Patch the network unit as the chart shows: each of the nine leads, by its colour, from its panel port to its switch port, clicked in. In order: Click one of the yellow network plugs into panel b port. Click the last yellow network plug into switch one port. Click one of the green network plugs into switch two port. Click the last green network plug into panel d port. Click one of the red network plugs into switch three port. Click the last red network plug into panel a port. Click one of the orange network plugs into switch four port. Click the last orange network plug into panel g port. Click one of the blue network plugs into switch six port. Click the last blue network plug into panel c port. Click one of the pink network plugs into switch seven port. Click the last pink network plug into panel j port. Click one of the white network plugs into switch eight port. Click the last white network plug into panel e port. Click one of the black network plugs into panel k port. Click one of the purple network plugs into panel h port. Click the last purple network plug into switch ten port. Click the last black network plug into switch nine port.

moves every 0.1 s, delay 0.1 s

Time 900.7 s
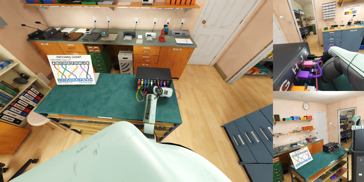C552 R570672389518575564596500473000t516545647i522570650m508554576r487551567e516660276 E559552

R498503510502504499500
R498506508507503498500
R499508508509501498500
hold
R500503509498500500500
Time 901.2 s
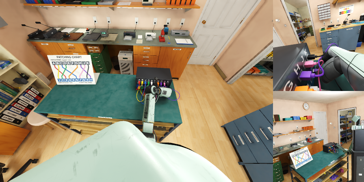C552 R570672390523570568594501467000t514547646i521572651m508554576r487551567e515660278 E559552

R501501510493500501500
R500500510491500502500
hold
R499503508502499499500
R499506507507499498500
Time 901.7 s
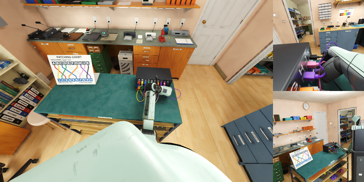C552 R570672390522576561594500466000t514547646i521572651m508554576r487551567e516658282 E559552

R500507507508499497500
hold
R500504508498499501500
R500502509495499502500
hold
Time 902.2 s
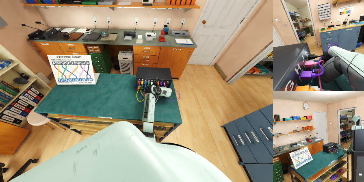C552 R570672390523572566594500467000t514548646i521572651m508554576r487551567e515660278 E559552

hold
hold
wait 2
R501504507500498499500
R501505507502497499500
R501505507504496499500
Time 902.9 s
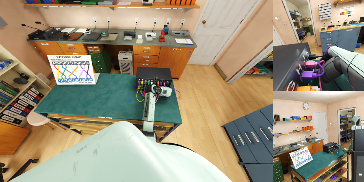C552 R570672390522573565595500467000t514548646i521572651m508554576r487551567e516659279 E559552

R501504507501497500500
R502502508496497501500
R501500509491498502500
R500499509490498502500
R500502508499498500500
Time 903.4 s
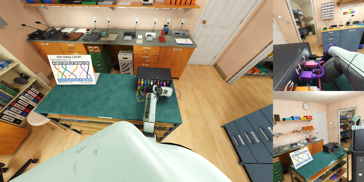C552 R570672390519576563596500471000t514547646i521572651m508554576r487551567e517659280 E559552

R499505506508498498500
R500507505512498497500
R502508505511498498500
R501505507502499500500
R500502509493500501500
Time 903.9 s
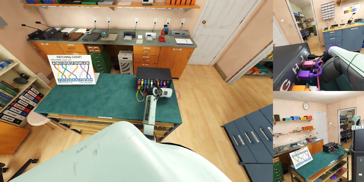C552 R570672390519568571596501474000t514547646i521572650m508554576r487551567e516661274 E559552

hold
R500503508498499500500
hold
hold
hold
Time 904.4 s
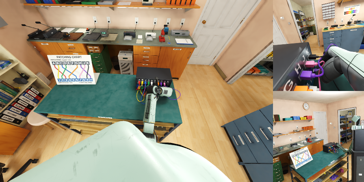C552 R570672390519573566596500473000t514547646i521572650m508554576r487551567e516660277 E559552

R500503507500500500500
R500504507500501500500
R500505507503501499500
R500506507505500499500
R501504507501501500500
R502502508495502501500
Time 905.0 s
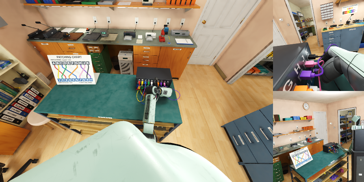C552 R570672390520570568596500471000t514547646i521572651m508554576r487551567e516660276 E559552

R501500509491502502500
R500499509490501502500
R499502508498500500500
R499505506508499498500
R500508504512499497500
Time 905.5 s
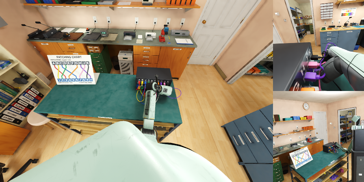C552 R570671390521577560595500468000t514547646i521572651m508554576r487551567e516658282 E559552

R502508504511499497500
R501505505501500499500
R500501507493501501500
R500501507493500502500
hold
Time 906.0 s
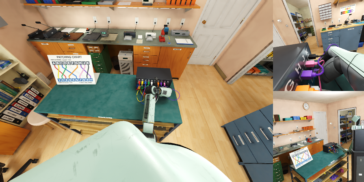C552 R570672390522571567595500468000t514547646i522572651m508554576r487551567e516660278 E559552

hold
hold
hold
R501503506
hold
hold
R501503507
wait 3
R501503504500498499500
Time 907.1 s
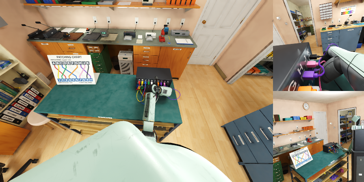C552 R570672391521573565595500468000t514547646i522572651m508554576r487551567e516659279 E559552

R501502501500495499500
R502501498499494500500
R502500497499495500500
R501500497500497500500
R499500498
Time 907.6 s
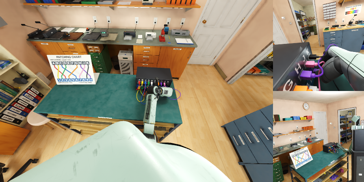C552 R570672389517573566597499475000t516546647i522571650m508554576r487551567e516660275 E559552

hold
R500500498
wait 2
Rt506526489i505468486m500500501r500500501
Rt505513495i503482493m500500502r500498505
Rt503497500i499499498m500500507r500497509
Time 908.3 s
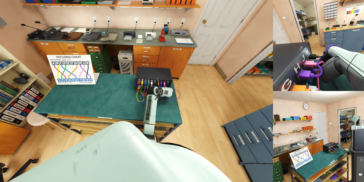C552 R570672389516573566597500476000t517546647i523571651m508554576r487551568e516660274 E559552

Rt502491501i498505499m500500509r500500508
Rt502492501i498506500m500499506r500499507
Rt502493501m500500503
Rt500498501i499501501m499500503
hold
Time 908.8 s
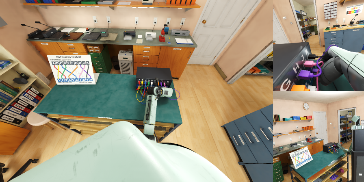C552 R570672388516573566597500476010t520535649i521577650m508553585r487548579e516661274 E559552

R500497498i500499500m500500502
R499492494t500501500m500500502
R498489489
R497486486m500499502
R496486487
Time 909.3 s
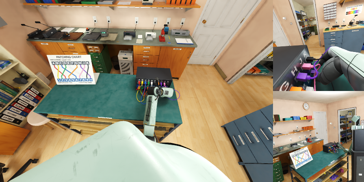C552 R569668385516573566597500476009t519536649i521576650m508553589r487548579e516661273 E559552

R497488490
R499492493
R500497497
hold
hold
hold
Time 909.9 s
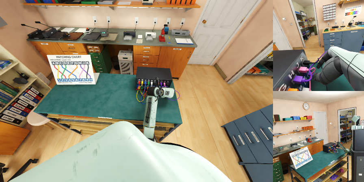C552 R568664381516573566597500476009t519536649i521576650m508552590r487548579e515662271 E559552

R498494495
R497487488
R496480482
R495476478500499501500
R493475476500498504500
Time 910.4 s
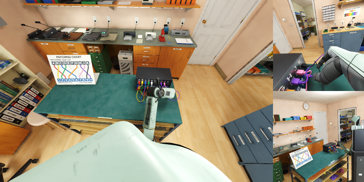C552 R567657375516573566597500477009t519536649i521576650m508552590r487548579e515662269 E559552

R493478477501497508500
R495486482502496512500
R496494487502494516500
R496497490502494517500
R496497490502494517500
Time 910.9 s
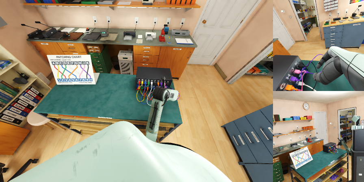C552 R563649365496572569597521484009t519536649i521576650m508552590r487548579e517663267 E559552

R496497490502493516500
R496497491502493516500
R496497491502494516500
R497497491501494516500
R497498492501494514500
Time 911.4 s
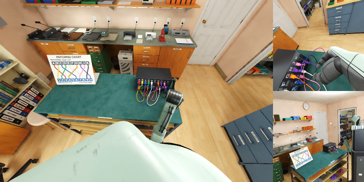C552 R559647360466563570587550497009t519536649i521576650m508552590r487548579e523662266 E559552

R497499493501495511500
R498499495501497508500
R499499497501498506500
R499500498500498504500
hold
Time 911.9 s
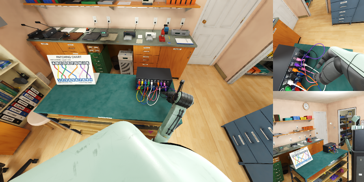C552 R557646357451554568577564504009t519536649i521576650m508552590r487548579e528662266 E559552

R500500500500500500500
hold
Rt500499500i500501500
R500500502500501503500
R500501504499501506500i500501500
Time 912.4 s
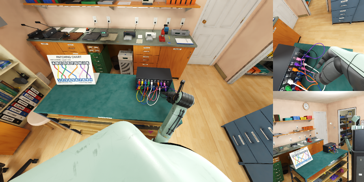C552 R557646357451554568576565504009t519536649i521576650m508552590r487548579e528662266 E559552

R501502505498502509500
R501502506498503511500
R501503507498504514500
R500504508498504516500
R500505509498504517500
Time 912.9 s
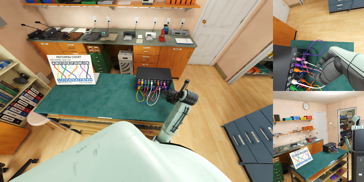C552 R557647360444545570560580497010t519535649i521577650m508552590r487548579e532660269 E559552

R501505510498504518500
R501503510498505518500
R500503508497505517500
R500502507496504517500
R500502508496504517500
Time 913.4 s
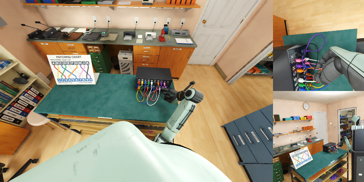C552 R556648366438528573530595489010t519535649i521577650m508552590r487548579e537658272 E559552

R500503508497504517500
R498504510498504517500
R489507519498503513500
R480510529499502507500
R478510530499501503500
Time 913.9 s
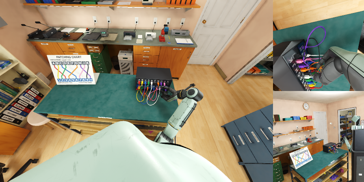C552 R553650374437513576500599483010t519535649i521577650m508552590r487548579e539656275 E559552

R480509527
R484506521
R489503514
R494501507
hold
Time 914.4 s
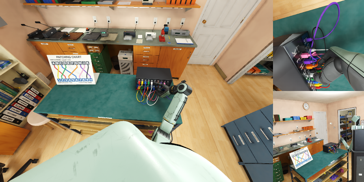C552 R544654386437513577499598482010t519535649i521577650m508552590r487548579e536655280 E559552

hold
hold
R499500503
R497500507
R497501509501499500500
R498501507
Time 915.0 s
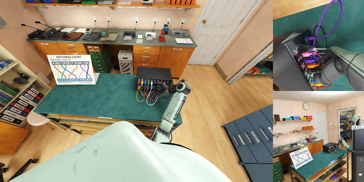C552 R543654388437513576499598483010t519535649i521577650m508552590r487548579e536654281 E559552

R500500504500500500500m500500499
hold
hold
hold
Ri499501500
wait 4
R499501500m499499500
hold
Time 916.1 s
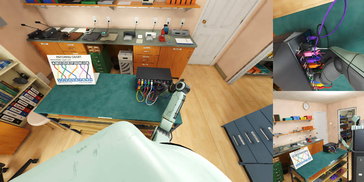C552 R543654389437512576499599483010t519535649i520577650m508553589r487548579e536654282 E559552

R500500500
hold
Rt500503500i500498500
Rt500506500i501495500m501500500
Rt500506500i501495500
Rt500506500i501494500
Rt500506500i500494500
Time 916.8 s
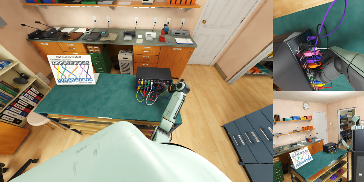C552 R543654389437512576499599483003t519540649i521574650m508552590r487548579e536654282 E559552

Rt500505500i500499500
Rt500502499i500496499
Rt501510496i502487496m500500498r500500499
Rt502517494i504479494m500499496r500500496
Rt502522492i504476491
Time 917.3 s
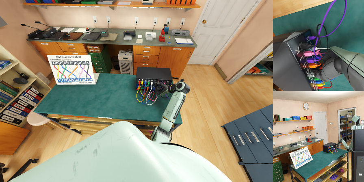C552 R543655389437512576499599483000t519545649i521572651m508552589r487548579e536654282 E559552

Rm500500496r500500496
Rm500500496r500500497
Rm500500496r500500497
Rm500500496r500501497
hold
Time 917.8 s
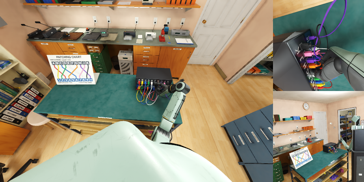C552 R543655389437512576499599483000t519545649i521570651m508552583r487548573e536654282 E559552

Rm500500496r500501497
R499499495
R499499489m500501497r500501497
R499500480
R500502475
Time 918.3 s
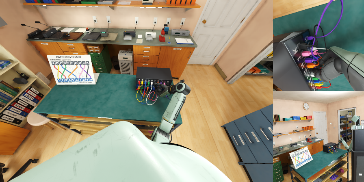C552 R543654386437512576499599483000t519545649i521569651m508553577r487550568e536655280 E559552

R506505475503500500500m500501499r500502499
R513510476505500500500
R517512477505499500500
R518513479505499500500
R520515484
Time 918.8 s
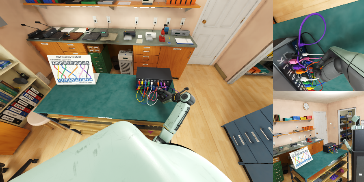C552 R549658373436508577499599490000t519545649i521569651m508554576r487552567e533660269 E559552

R522516490
R523517496498500500500
R523519502496500500500
R518516511496500500500
R512511518496500500500
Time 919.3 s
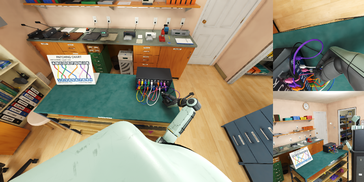C552 R561668370436508576499599488000t519545649i521569651m508554576r487552567e537659267 E559552

R507507519496501500500
R504505516497501500500
R502502508
hold
R500499500
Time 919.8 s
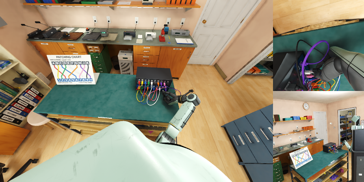C552 R563671377436511576498599484000t519545649i521569651m508554576r487552567e542655274 E559552

hold
hold
hold
hold
R501501508498500501500
R502502515496500502500
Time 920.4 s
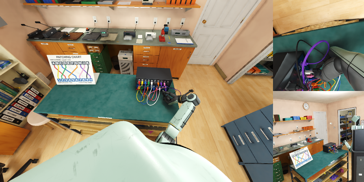C552 R563671377436512576498599484000t519545649i521569651m508554576r487552567e542655274 E559552

R503503517496501501500
R502505515497501501500
R501503510
R501500506
R500499504
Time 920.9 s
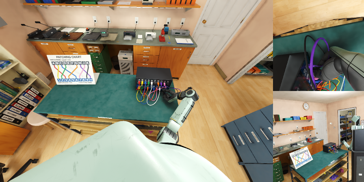C552 R565673385436514576495597478000t519545649i521569651m508554576r487552567e545651281 E559552

R500500504
R500500504501500500500
R500500505502500499500
R500500506502500499500
R499499506
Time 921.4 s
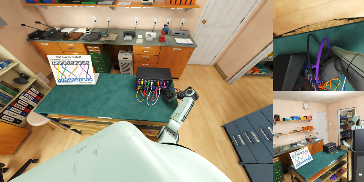C552 R565673386436514576496598479000t518545649i521570651m508554576r487552567e545651282 E559552

R499499506
hold
hold
hold
R500499500500500500500
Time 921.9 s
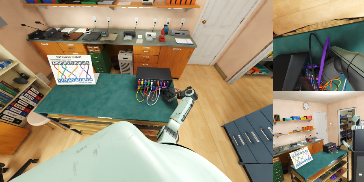C552 R565673387436513576496598480000t516546648i521570651m508554576r487552567e545651282 E559552

R500498496499500500500
R499497490
R498496485502500500500
R498496484504500500500
R499498485505500500500
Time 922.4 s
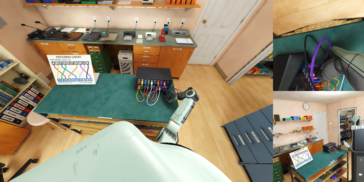C552 R564672382437513576496598480000t517545648i521570651m508554576r487552567e544653278 E559552

R499500491
hold
hold
hold
hold
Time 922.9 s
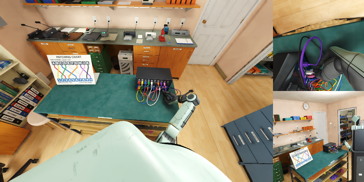C552 R564671379437510577496599484000t517545648i521570651m508554576r487552567e542655274 E559552

R501501504499500502500
R501503508498500504500
R501505510497500505500
R501505512497500506500
R501502512
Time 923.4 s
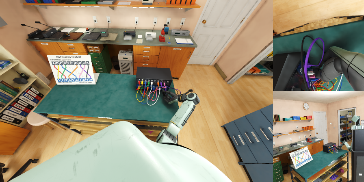C552 R564673381436509577491598482000t517545648i521570651m508554576r487552567e544653277 E559552

R501501510499500502500
hold
R500500501
hold
hold
hold
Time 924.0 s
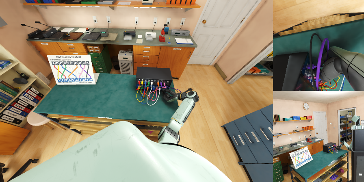C552 R565673386436507576487597480000t517545648i521570651m508554576r487552567e547651281 E559552

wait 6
R500500501
R501500502
R500500502
R500500502
R500500502
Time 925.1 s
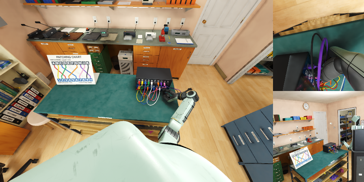C552 R565673386436507576487597480000t517545648i521570651m508554576r487552567e547650281 E559552

R500499502
R500499502
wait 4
R500499502
hold
R500498502
hold
